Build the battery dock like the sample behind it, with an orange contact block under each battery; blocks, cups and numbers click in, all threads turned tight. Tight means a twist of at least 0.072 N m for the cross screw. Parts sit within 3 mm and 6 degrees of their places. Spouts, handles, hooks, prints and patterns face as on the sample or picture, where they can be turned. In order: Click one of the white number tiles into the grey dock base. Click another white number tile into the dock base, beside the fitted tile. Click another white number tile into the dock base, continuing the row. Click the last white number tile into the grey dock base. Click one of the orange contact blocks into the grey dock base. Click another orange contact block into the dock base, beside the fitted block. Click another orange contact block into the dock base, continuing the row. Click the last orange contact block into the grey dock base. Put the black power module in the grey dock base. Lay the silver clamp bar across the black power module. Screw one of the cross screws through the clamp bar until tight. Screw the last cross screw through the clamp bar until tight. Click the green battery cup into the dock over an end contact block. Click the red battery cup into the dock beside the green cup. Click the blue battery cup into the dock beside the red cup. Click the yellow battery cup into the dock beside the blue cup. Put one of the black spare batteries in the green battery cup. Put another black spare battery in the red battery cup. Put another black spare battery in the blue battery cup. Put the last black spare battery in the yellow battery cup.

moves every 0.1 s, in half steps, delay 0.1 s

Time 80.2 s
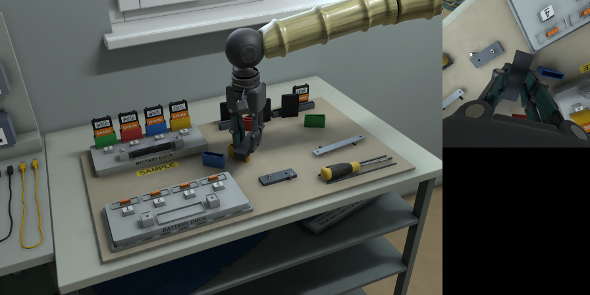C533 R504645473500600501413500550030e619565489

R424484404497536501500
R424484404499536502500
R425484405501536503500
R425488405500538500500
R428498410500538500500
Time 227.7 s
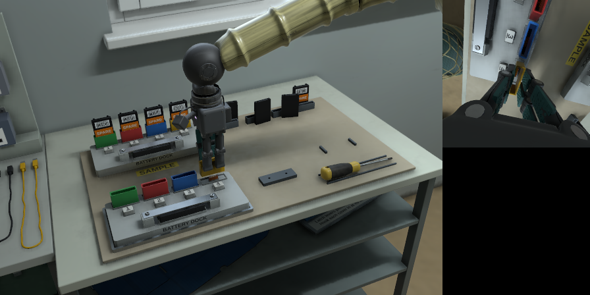C533 R487647461500600500464500593016e600551479

R500500500
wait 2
R500506500
R500512500
R499520497
R499522497
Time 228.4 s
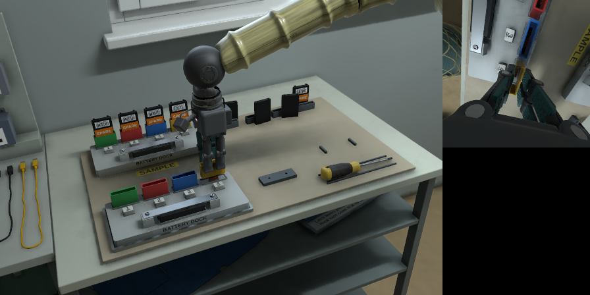C533 R487649461500600500464500593016e599552479

R500522500
R500520500
R498520499499500502500
R498524499
R498526499
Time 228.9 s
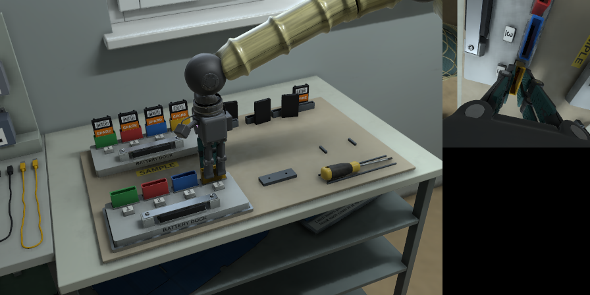C533 R487652461500600500464500593016e598554480

hold
hold
R498512499
R498502499500500500510
R498500499500500500509
hold
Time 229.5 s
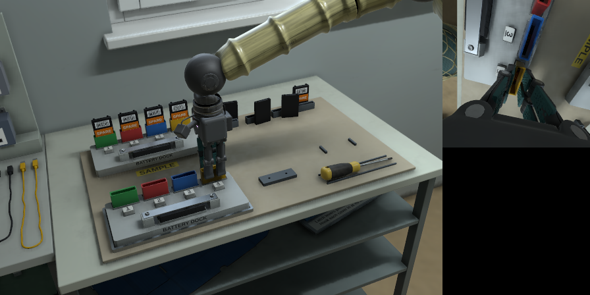C533 R487652461500600500464500593025e598554480

R501498498
R501494498
R500478500
R504460506500500500511
R523448535
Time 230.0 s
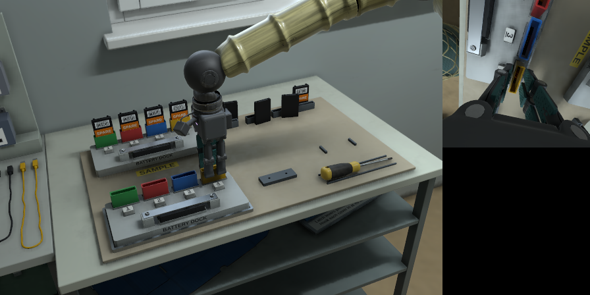C533 R488646462500600500464500593029e600552479

R545448567500502500500
R563464593
R571480605500502500500
R571490609500502500500
R572492607
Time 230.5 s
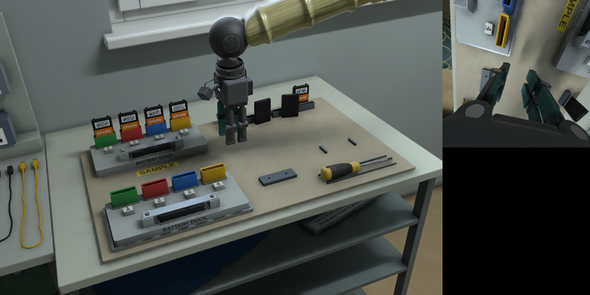C533 R504639485499600500465500594036e620551484

R574494608501502498500
R573492610
R572492607
R572492607500502500500
R572492607
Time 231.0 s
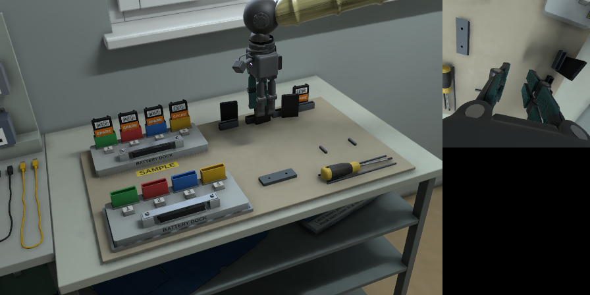C533 R524637515499600500467500594036e638555487

R571492609
R572492607503502499500
R572492607
R569494604
R565500598501502498500
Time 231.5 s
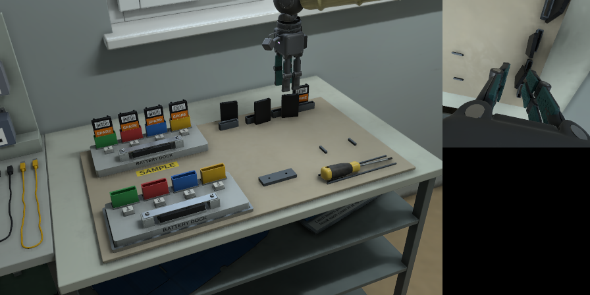C533 R544635544499600500468500595036e649560488

R552510580
R541518561
R523524535
R508526514502502501500
R499516502
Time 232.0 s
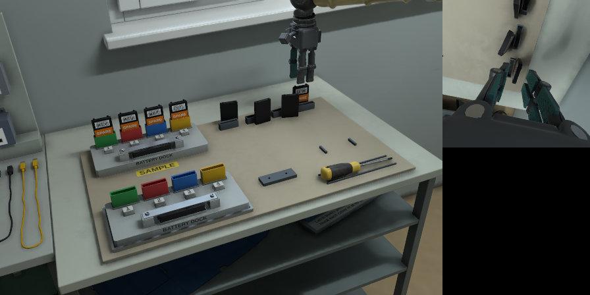C533 R553641558499600499469500595036e650565489

hold
hold
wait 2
R498498499
hold
R499496497
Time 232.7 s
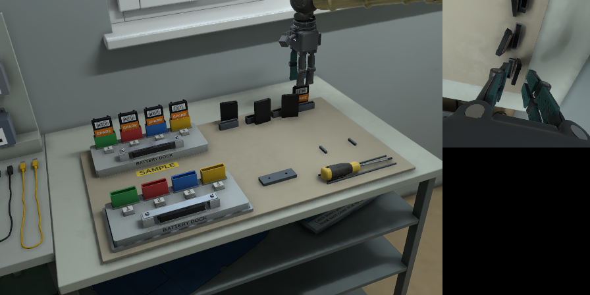C533 R553641558499600500470500595036e650565490

R499498497
hold
hold
R498508499500500500486
R500518500500502500500
R500530500
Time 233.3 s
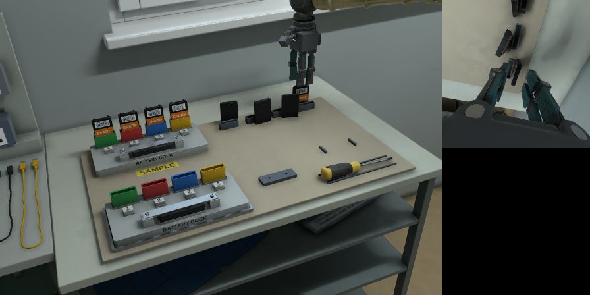C533 R553642558499600500470500595026e650566490

R501538498
R499530497
R498516499
hold
hold
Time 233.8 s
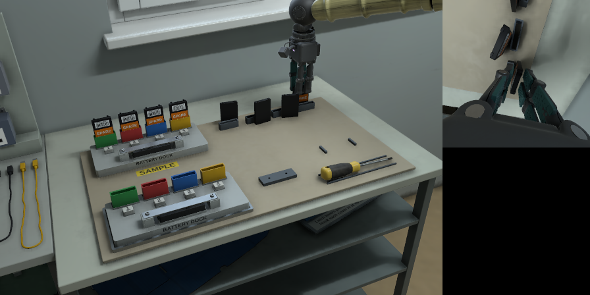C533 R553650558499600500470500596022e649568490

R501498498500500500479
hold
hold
R498500499
hold
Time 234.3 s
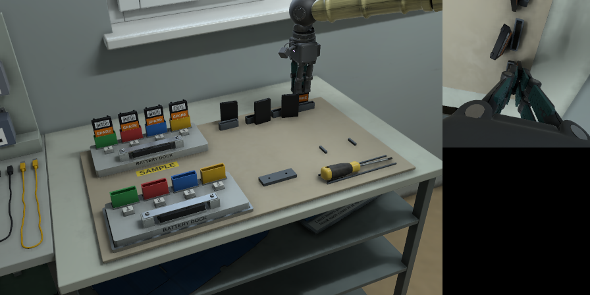C533 R553650558499600500470500596009e650568490

hold
R501480498
R499456497
R494422493
R486398486
R469390469501498498500
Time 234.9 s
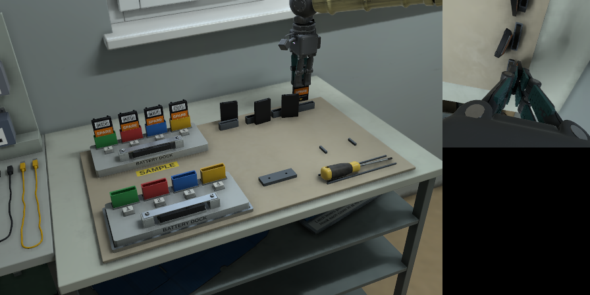C533 R552638558499600500470500596009e650562489

R453398450
R434420432
R423440421
R416464414500498500500
R413478410
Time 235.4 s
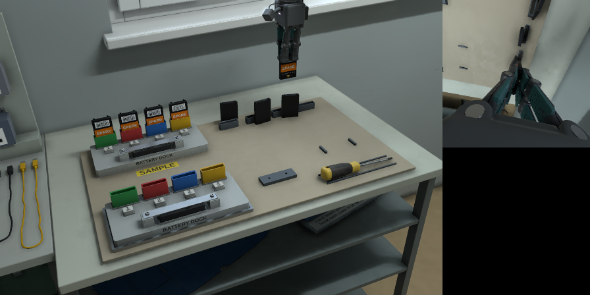C533 R537616542500600501470499595009e642551485

R411492408
R411498408
R411502410497498501500
R409504409
R411504410500498500500
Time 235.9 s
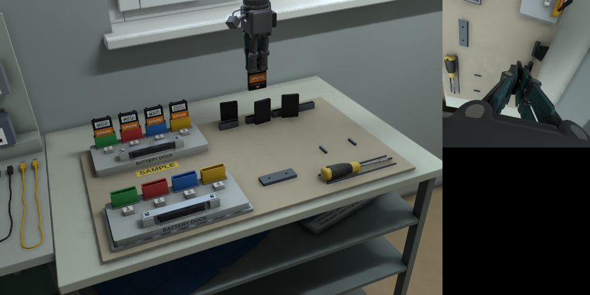C533 R510615515500600500468500595009e625546483

R411502408
R411502408
R411502408499498502500
R411504410
R411504410
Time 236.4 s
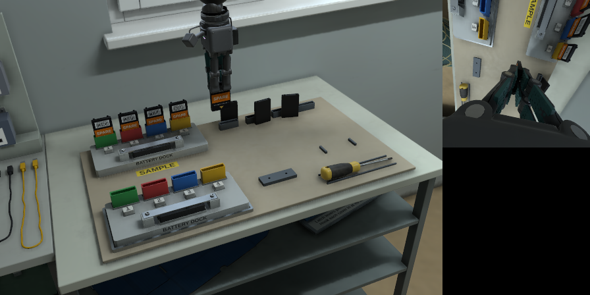C533 R488616492500600500467500594009e604543477

R411504408500498500500
R411502408
R411502410
R411502410499498502500
R411504408
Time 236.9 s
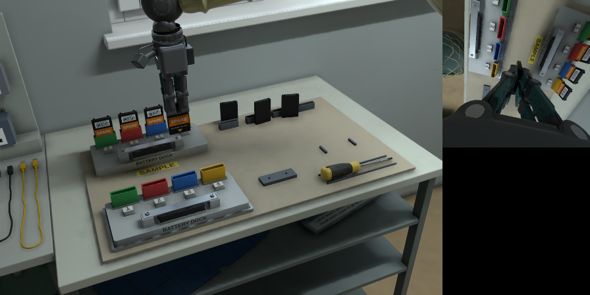C533 R464617468500600500466500594009e580543466

R413508408
R417514414
R425522424502498501500
R441536441
R460546459499498502500
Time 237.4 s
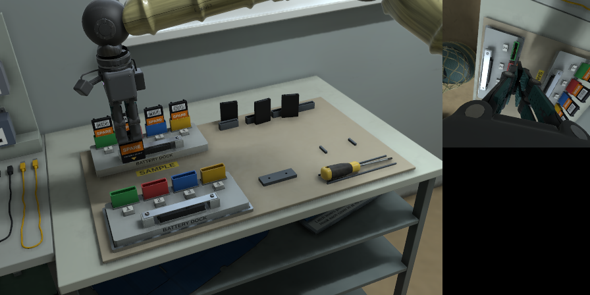C533 R442621445500600500465500594009e559548454

R481540482
R496528494
R501514498
hold
R500500500
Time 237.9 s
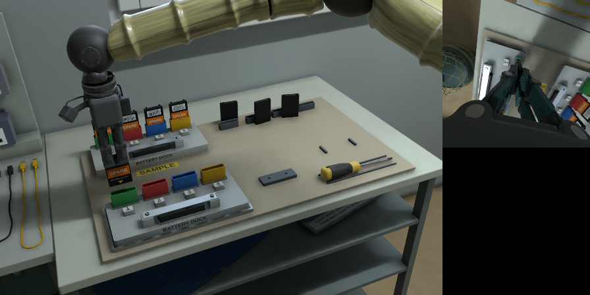C533 R438629441499600500464500593009e556552453

hold
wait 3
R502498501
hold
hold
hold
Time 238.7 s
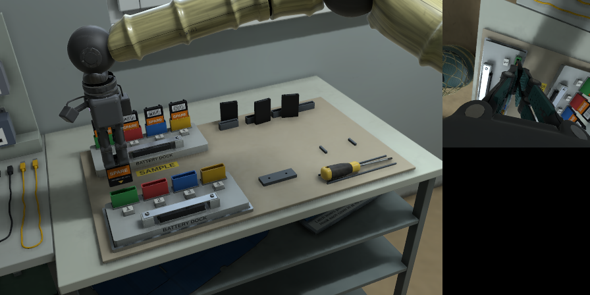C533 R438629442499600500464500593009e556551453

hold
R500504500
R500508500
R500510500
R500510500
R500510500
R500510500
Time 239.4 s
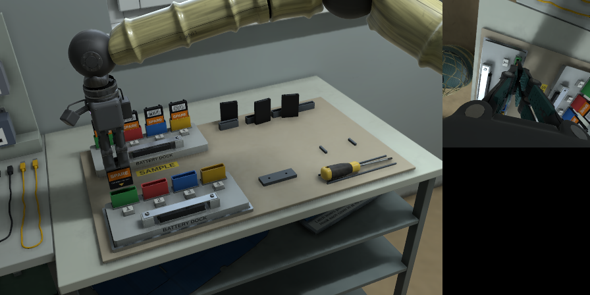C533 R438632442499600500464500593009e556553454

R500510500
R501510498
R501510498
R500512500
R500512500
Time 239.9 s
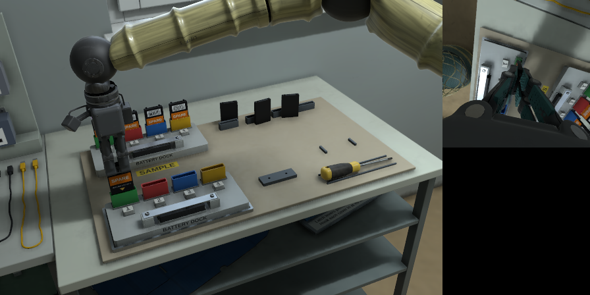C533 R438635442500600500464500593009e556554454

R500510500
R500508500
R500510500
R500510500
R500510500
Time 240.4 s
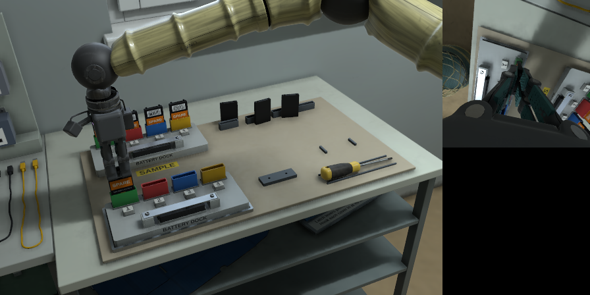C533 R438638442499600500464500593009e555556454

R500510500
R500510500
R500510500
R501508498
R501506498
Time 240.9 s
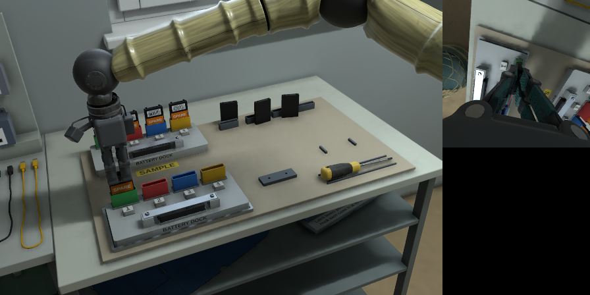C533 R438641442500600500464500593009e555557455

hold
hold
R500500500
R501498498500500500510
R501498498500500500509
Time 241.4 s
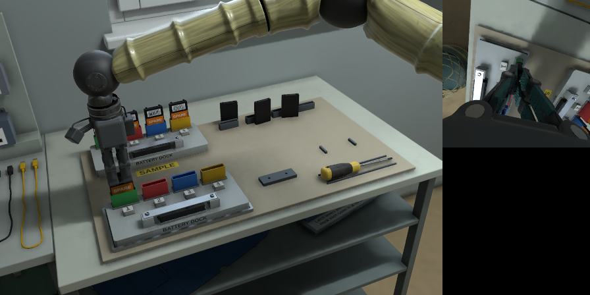C533 R438641442499600500464500593012e555557455

hold
hold
R500496500
R500480500
R503460503
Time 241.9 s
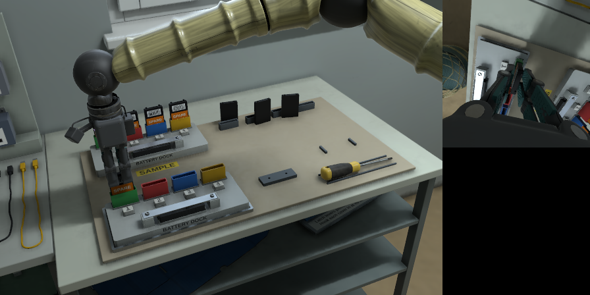C533 R438639442499600500464500593018e555556454

R516442525
R534436552500502500518
R552458582500504500500
R563486602500504500500e564486544
R567504610500504500500
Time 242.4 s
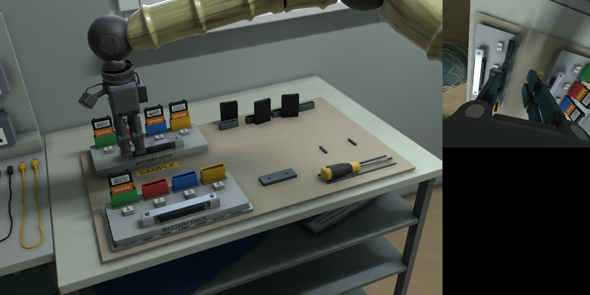C533 R448628458499600500466500594036e567550462

R567506610501504498500
R569508608501504498500
R569510608500504500500
R569510610500504500500
R567508610501506498500
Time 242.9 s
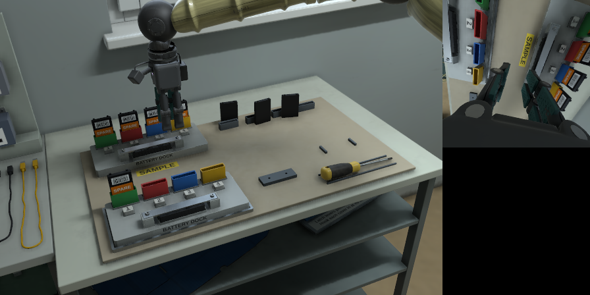C533 R467630488499600500470500595036e585553474

R567508610
R568508608500504500500
R569508610500504500500
R568508608500504500500
R565510604500504500500
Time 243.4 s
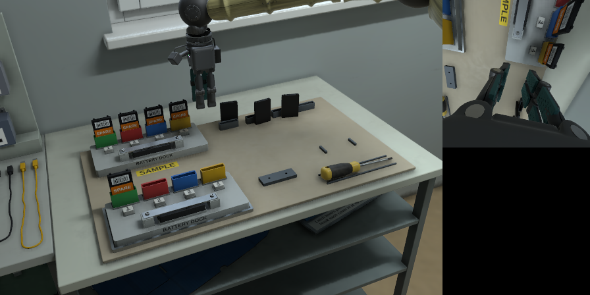C533 R486632518499600500474500596036e599558481

R561514597503504499500
R551522580503504499500
R535528559502504501500
R519530533
R508528514501502498500
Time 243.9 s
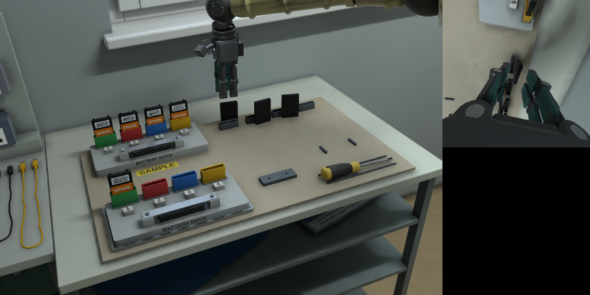C533 R498639537499600500477500597036e605564485

R501514503
hold
hold
R501500498
R498502499500500500486
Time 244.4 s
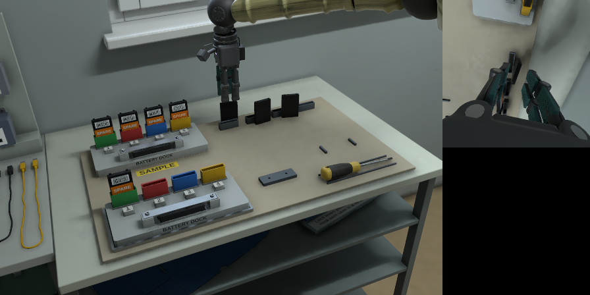C533 R498641537500600500477500597036e605565485

R498508499500502500500
R499518497500506500500
R501532498
R501540498
R500532500
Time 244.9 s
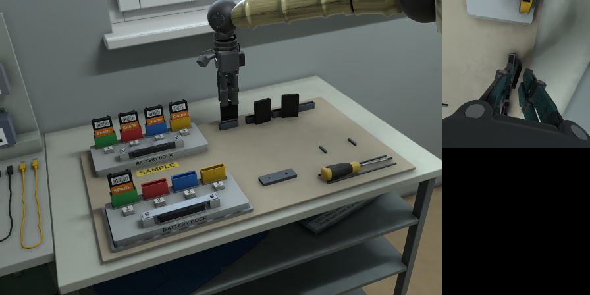C533 R498647537500600500480500598022e604567486

R498516499
hold
hold
R500500500500500500479
hold
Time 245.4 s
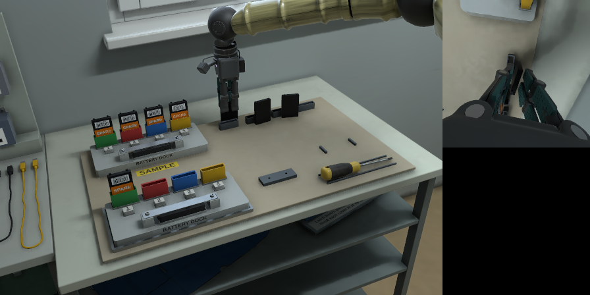C533 R498650537500600500480500598022e604569486

hold
hold
hold
hold
R501478498
R498458495502504501500
